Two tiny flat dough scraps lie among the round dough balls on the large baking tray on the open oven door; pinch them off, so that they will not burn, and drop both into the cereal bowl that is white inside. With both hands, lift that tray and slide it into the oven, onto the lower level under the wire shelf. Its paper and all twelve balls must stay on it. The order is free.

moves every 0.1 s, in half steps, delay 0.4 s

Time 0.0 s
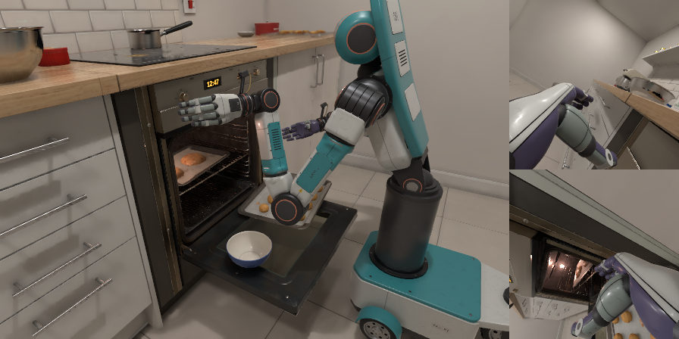C526 R543615576444489418420533550093t515490622i521603619m504605623r487605619l472601598e662620565 L456555450401516505509526596093t515510622i521397619m504395623r487394619l472398598e524630445

hold
Lm500501500
Li498500500m500515501r500508502l500502501
Li496500500m500539494r500536501l501519507
Li495500500m501557477r501558485l504543503
Lm502551466r503560464l509560482
Lm502529471r504538462l509548467
Lm501511484r503516472
Lm501503493l503507484
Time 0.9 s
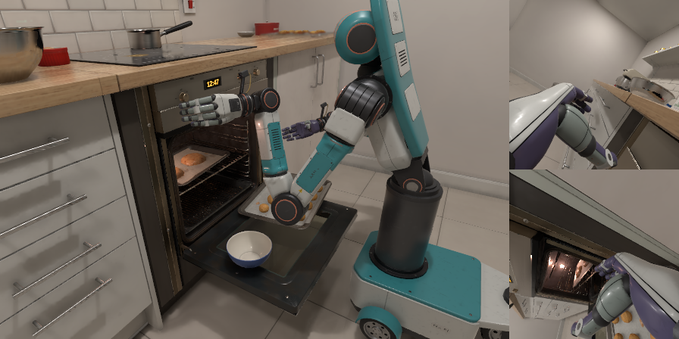C526 R543615576444489418420533550093t515490622i521603619m504605623r487605619l472601598e662620565 L456555450401516505509526596085t515510622i518397619m504423621r487417622l472410603e524630445

Lr500501494
R502508504499502494500t500501500r500497500l500498501 L502518504494496498500t500499500i500501500l501501498
R505522511499508484500t500510502i500496502m500497501r500496500l500497502 L505548511485490497500t500490502i500508503m500501498r500501497l501501497
R508536517497512476500t500501500i500499501m500498500r500499500l500499500 L506576519478486497500t500498500i500501500m499500500r500500499l501500499
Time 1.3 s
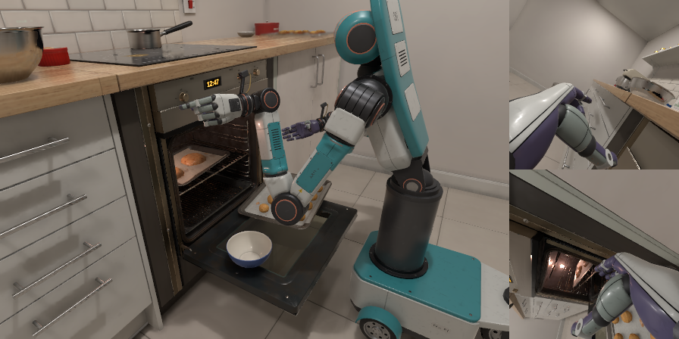C526 R543615576444489418420533550093t515490622i521603619m504605623r487605619l472601598e662620565 L456555450401516505509526596065t515510622i516397619m506463589r491468582l481466574e524630445

R508544520496514471500t500503500i500496501m500496500r500498500l500499501 L509594523471482497500t500497500i499502501m500500501
R509548523497516469500t500501499i500496501m500497499r500495500l500497501 L511602527468486497500t500499499i499502501
R509548523497516469500i500497501m500496500r500495500l500497502 L515600527465494498500t500497499i499504501e568514443
R509546523495516468500t500503500i500497501m500495500r500496500 L522592525465502498500t500497499i500504501e560504430
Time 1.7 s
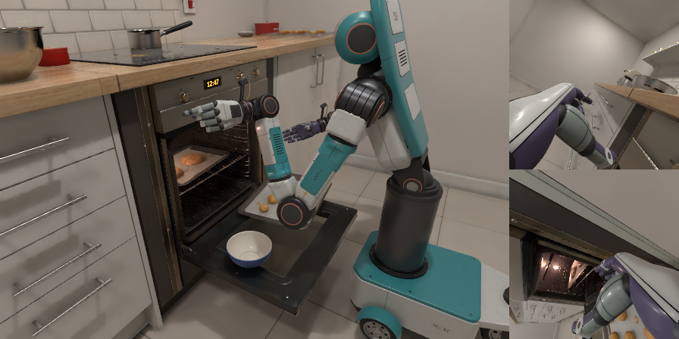C526 R543619577441493420425540552093t515495623i521601620m504604623r488602620l472599600e664618567 L456562452402518498504533594058t515505623i516401620m506464586r491469578l481468570e528633443

R509546523497516466500t500504500i500499500m500495500r500496500 L523580523467512499500t500496500i500504501
R509548523497516466500i500497501m500495500r500496500l500498501 L522568520470520501500t500495500i500504501
R507548525495516468500t500504500i500496501m500495500r500496500l500497502 L522562517471522500500t500495501
R507548525495516468500t500504500i500495501m500495500r500496500l501496502 L525554517471524500500t500496500i500504500
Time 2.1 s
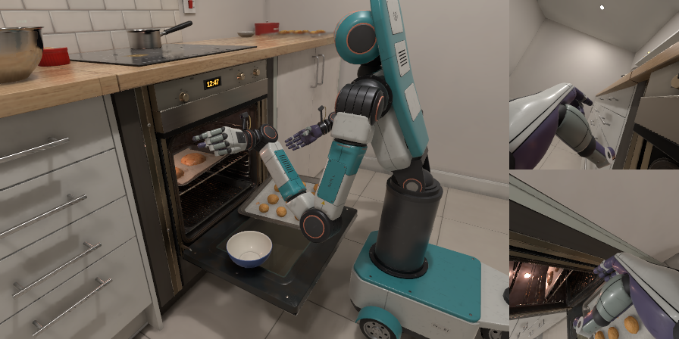C526 R545630583431505427443557559087t515496622i521598621m504599623r488598620l472597601e669609574 L459584457403517486498556583054t515503622i515403621m507464587r491468578l482468570e545638433

R507548525497516466500t500504500i500495501m500495500r500496500l501496502 L524550514473526501500t500496498i500505497
R507548525497516466500t500503500i500496501m500495500r500496500l500496502 L524546514476528500500t500497497i500505494
R506548523495516468500t500503500i500495501m500495500r500496500l500496502 L521542515476528500500t500497496i500504493e503462429
R507548522495516468500t500506500i500493501m500495500r500496500l500496501 L521540515476528500500t500496494i500504493e495458433
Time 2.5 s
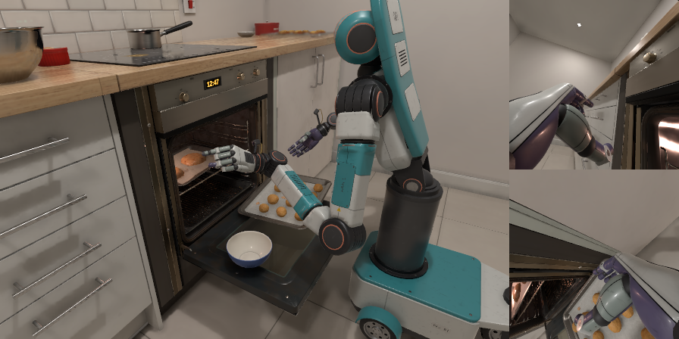C526 R546641588427521435466571562078t515501622i521594622m504593623r488593620l472594602e669600582 L464599462401515496509574567047t515498622i515408622m507464587r491468578l482468570e555636416

R506548523497516466500t500503500i500495500m500495500r500496500l500496501 L523538513476528500500t500496494i500504494
R506546523498516467500t500505500m500495500r500496500l500497501 L523536513477530501500t500497494i501504493
R506546523495516468500i500499500m500496500r500496500l500498501 L520536514478530500500t500495492i501503494
R505542521496514471500t500506500i500496500m500495500r500496500l500495501 L521534512477530499500t500494494i501504495
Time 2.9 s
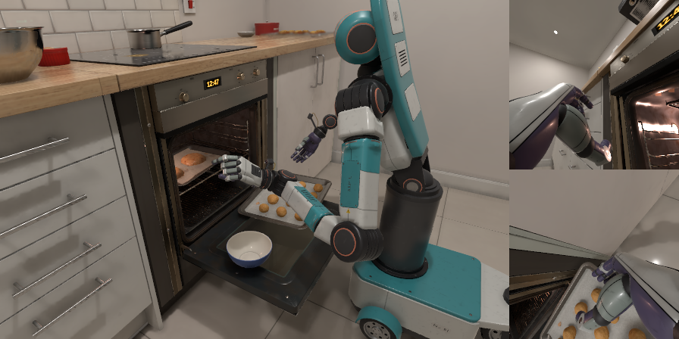C526 R548653594427537443492578562067t515505622i521588623m504587623r488588620l472589604e664600585 L469609466402515514520585548039t515493619i515414615m507464587r491468578l482468570e559628400

R503534517497512476500t500503500m500496500r500495500l500497501 L523532513477530499500t500494495i500504497
R500522510499508484500t500505500i500494500m500495500r500495500l500497501 L521532515478530500500t501495497i501505498
Ri500497500m500496500r500495500l500497501 L519532515477530501500t501495497
R502500501t500506500i500497500m500495500r500495500 L518532517476528500500t501496498i501505500
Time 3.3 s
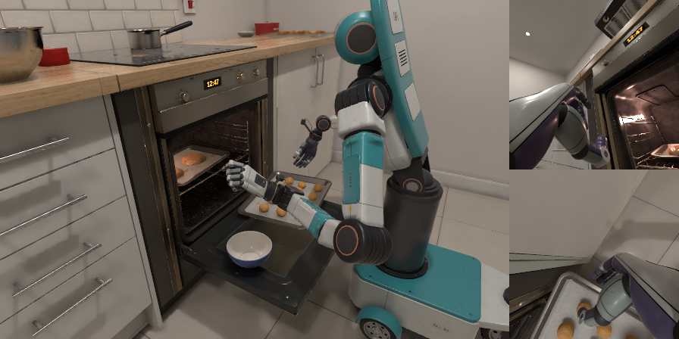C526 R549664599431553451519579559057t515511622i521584623m504581623r488583620l472585606e657605586 L474618470408520533529592527030t516487610i516419607m507464587r491468578l482468570e557619387

Rt500508500i500496500m500496500r500494500l500495501 L519532518477528499500t501497499i500502500
Rt500509500i500494500m500495500r500494500l500495501 L518532520477530499500t501493499i501508498m500501498r500501498l501500499
Rt500507500i500493500m500496500r500495500l501495501 L517532521477530499500t500499499i500501500m499500500r500501500l501500500e456462487
Ri500493500m500495500r500495500l501494500 L516532523476528500500t500497499i500503500
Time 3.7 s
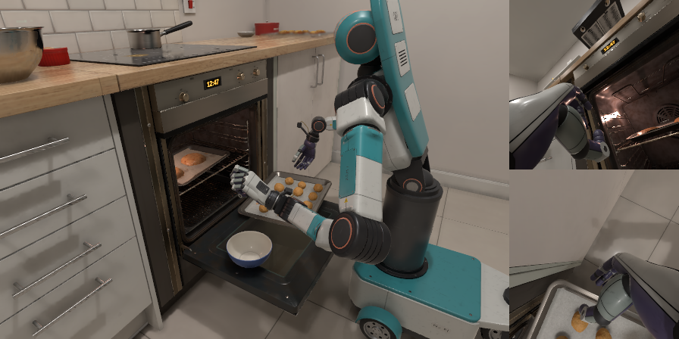C526 R549668601435559453529577557046t515516622i521578623m504575623r488577620l472580607e652607587 L479625474417527549532595503021t516480605i517425605m507464587r491468578l482468570e552609379

Rt500503499m500499500r500496500l500495500 L515530525474528499500t500493498i501507498m500500499r500500498l501500499
R500498500t501513496i500492499m500496499r500495500l500493500 L515530527475528497500t500501500i500501501m500499500r500499500l500500501
Rt500501500i500497500m500498500r500498500l500498500 L514530526475528497500t500499500i500502500m501500500r500500499l500500501
Rt499502501i500498500m500496500r500498500l500497500 L514532529474528499500t500502501i499497502m500500501r500500501
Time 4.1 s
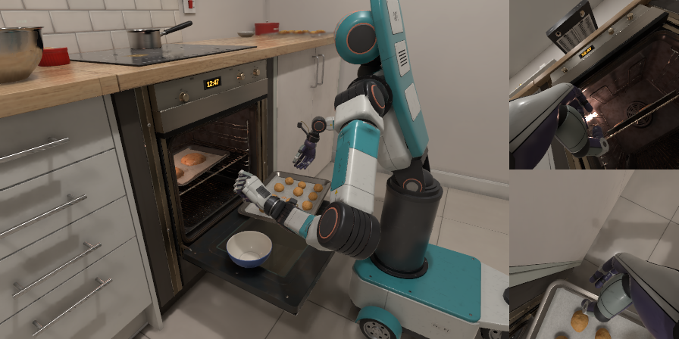C526 R550668601435559453529577557031t515525622i521571623m504570623r488570620l472575608e652607587 L484633479429537560531593479014t517476604i518429604m506464586r491469578l482468570e544601375

Rt500507498i500494499m500497499l500498500 L513530531474528499500
Rt503525490i499484496m500493498 L513532533474526499500
Rt500501500i500499500m499500500 L511530537474526499500i500499500
Rt499491503i500506501m500501501 L510530538472526498500
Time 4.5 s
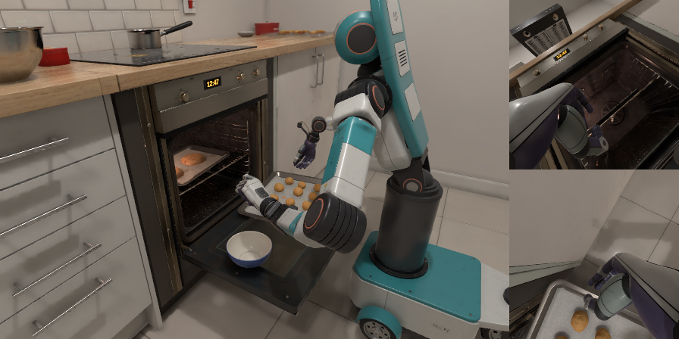C526 R550668601435559453529577557019t516531621i521564623m504566623r488566620l473568608e652607587 L487641485443550565525586455010t517474604i518432605m506464586r491468578l481468570e536596375

L510530538471526500500
L511530541471526500500
L508532544472526498500
L506530548472524498500
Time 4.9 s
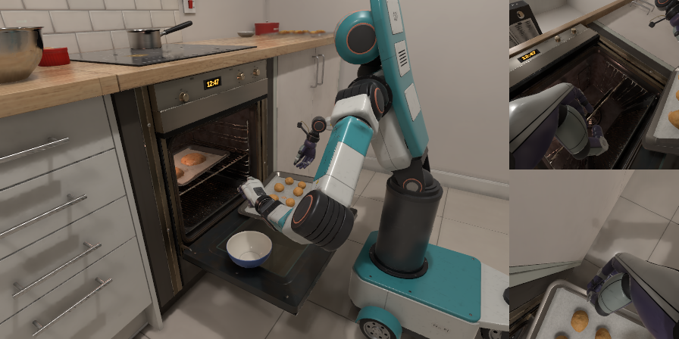C526 R550668601435559453529577557004t516541619i521558622m504562622r488565620l472566608e652607587 L490648493456564563514575435011t517474604i517431606m506464587r491469578l482468570e531596377

L505530549471524500500
L505530552471524500500
L505530552468522500500e493556560
L507530553468522500500e490552568
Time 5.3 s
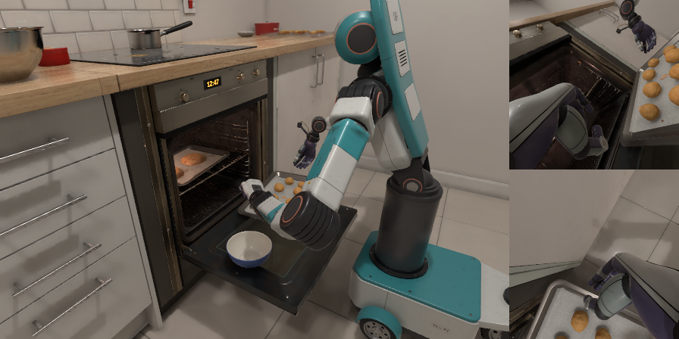C526 R550668601435559453529577557017t515531622i521564623m504564623r488565620l472566608e652607587 L492656502468577555500559419012t517474604i517430605m506464587r491469578l482468570e526600383

L506532555471522500500
L506532555471524500500
L506532555470524501500
L504530554470522501500
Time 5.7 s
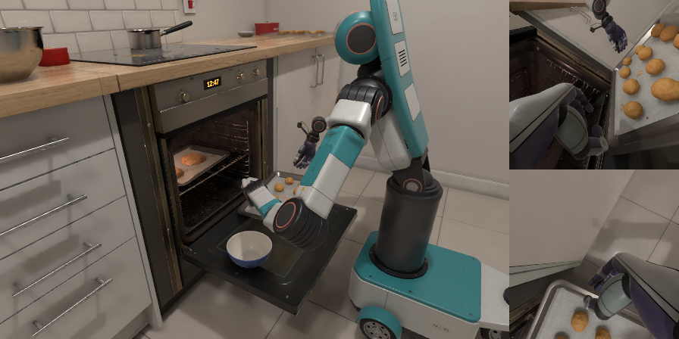C526 R550668601435559453529577557018t515531622i521564623m504564623r488565620l472566608e652607587 L494664513477588541485539409012t517474604i517430605m506464587r491469578l482468570e523610394

L504532554470522501500
L506528548473520501500
L506520538478516500500
L503512524488510499500
